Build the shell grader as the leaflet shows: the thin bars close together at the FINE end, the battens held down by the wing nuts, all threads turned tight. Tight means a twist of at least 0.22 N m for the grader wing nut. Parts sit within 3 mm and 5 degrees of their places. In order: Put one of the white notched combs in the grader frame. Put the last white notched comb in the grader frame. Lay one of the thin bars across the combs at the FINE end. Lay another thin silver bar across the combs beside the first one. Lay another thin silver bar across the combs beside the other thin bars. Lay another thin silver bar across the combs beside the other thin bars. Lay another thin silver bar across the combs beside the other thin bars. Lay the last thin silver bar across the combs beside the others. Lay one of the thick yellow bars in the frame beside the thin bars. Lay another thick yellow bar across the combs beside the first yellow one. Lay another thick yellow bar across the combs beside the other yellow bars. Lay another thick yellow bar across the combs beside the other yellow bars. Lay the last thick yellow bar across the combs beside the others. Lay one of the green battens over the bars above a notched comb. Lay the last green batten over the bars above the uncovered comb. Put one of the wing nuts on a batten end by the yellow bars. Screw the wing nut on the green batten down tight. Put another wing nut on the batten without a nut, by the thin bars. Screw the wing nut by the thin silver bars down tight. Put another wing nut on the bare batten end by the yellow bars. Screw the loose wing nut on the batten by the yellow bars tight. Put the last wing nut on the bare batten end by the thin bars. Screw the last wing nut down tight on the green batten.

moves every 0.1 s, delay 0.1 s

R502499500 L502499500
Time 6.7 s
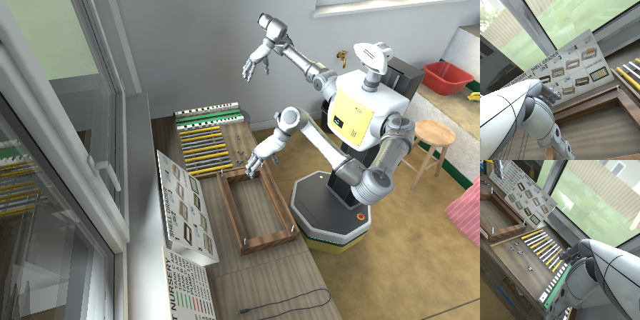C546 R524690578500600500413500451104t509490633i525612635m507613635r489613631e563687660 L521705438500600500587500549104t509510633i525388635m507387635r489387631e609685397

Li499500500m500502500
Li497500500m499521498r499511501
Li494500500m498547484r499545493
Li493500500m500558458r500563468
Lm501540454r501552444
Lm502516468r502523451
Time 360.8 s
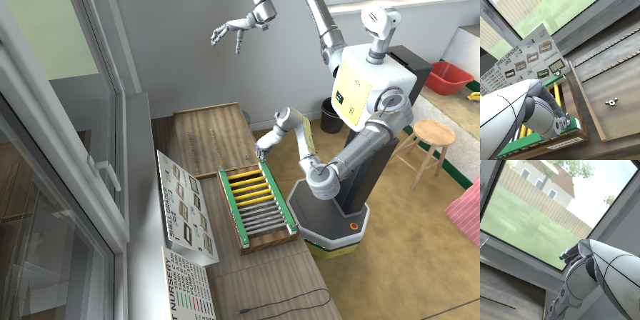C546 R485650573458590488410457490104t509490633i525612635m507613635r489613631e584604648 L527740484500600500589500545000t517461633i518438634m506453579r489456571e574696411

Lt499505502i499495502m500500501r500500501
L501500500t501495499i500504499m500500499r500500499
L501504499500499500500t504482494i503517494m500500497r500500497
L500508498500498500500t500501500i500499500m500500501r500501500
L500510499500497501500m500500502r500500501
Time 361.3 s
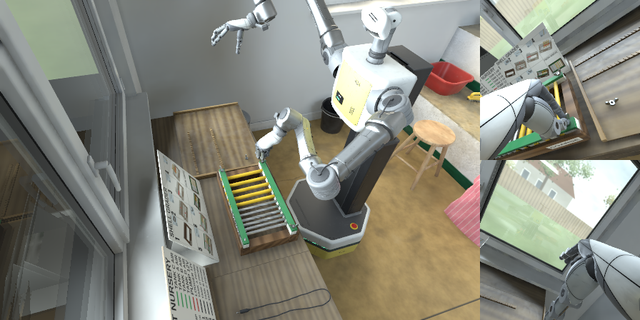C546 R485650573458590488410457490104t509490633i525612635m507613635r489613631e584604648 L527742484500600500588500547000t518456632i519443633m507453578r489456569e574698411

L501509499500499501500i498490504m500500502r500500502
L501509499500516500500i497487504
L500507500500536499500t500501501i498486505e516479469
L500507500500546499500i498484504e521472463
L501507500501548499500i497482505e523472466
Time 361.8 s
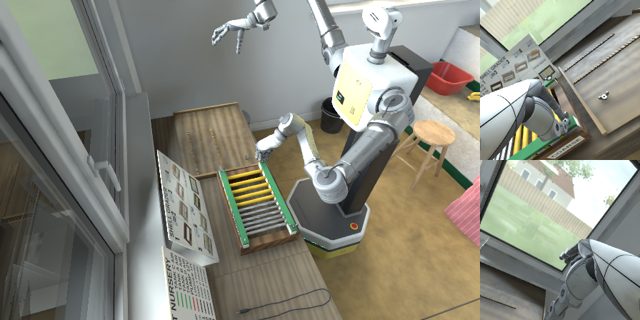C546 R485650572458590488410457490104t509490633i525612635m507613635r489613631e584603647 L527743484499600499599501517000t516464634i518444633m507453580r489456571e578694405

L501507501500548499500i497481505e521472471
L501507501500547499500i497479505e515469478
L501508502500547499500i497478505e506462485
L501508502500547499500i496477504e495455495
L502508503500544499500i496476504
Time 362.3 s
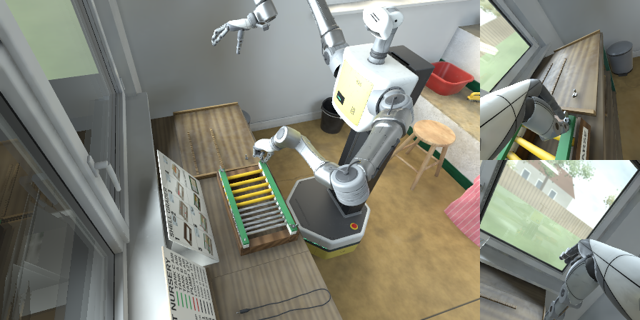C546 R485650572458590489410457490104t509490633i525612635m507613635r489613631e584603647 L527743483499600499571500430001t516464634i518441634m507453580r489456571e584669390

L502509504500541498500i496475504
L502508504500534499500i496474504
L502508504500523500500i496474504
L502508504500513500500i496473504
L502508504499507499500i496472503
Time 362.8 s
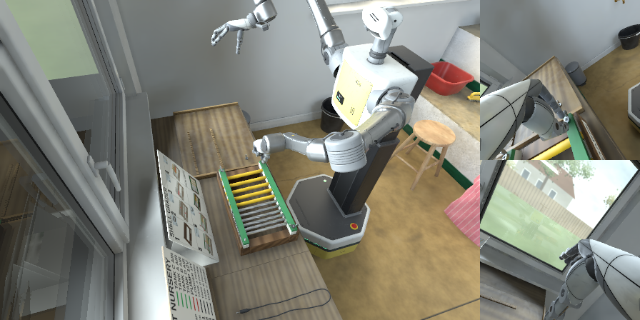C546 R485650572458590488410457490104t509490633i525612635m507613635r489613631e584603647 L526743483499600501529501404004t516466635i517439635m507453580r489456571e575643400

hold
Lt500498499i496472502
Lt500497499i496471503
Lt500500499i496468502
Lt500504499i496463501
L503508506t499508499i496458500
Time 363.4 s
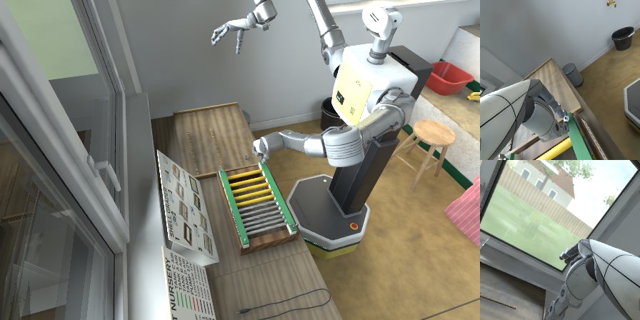C546 R485650572458590488410457490104t509490633i525612635m507613635r489613631e584603648 L526743482500600500527500404006t516467634i517437633m507453580r489456571e574642401

Lt498513499i497455500
Lt498511500i501498500
Lt499508500i502519501
Lt500501501i502522501
Lt500497501i501513500
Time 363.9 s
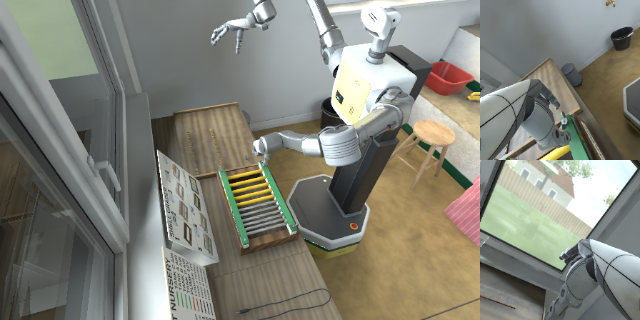C546 R485650573458590488410457490104t509490633i525612635m507613635r489613631e585604648 L527745484500600500526500403031t513481634i516415636m507453580r489456571e573643402

Li501506500
hold
hold
hold
hold
hold
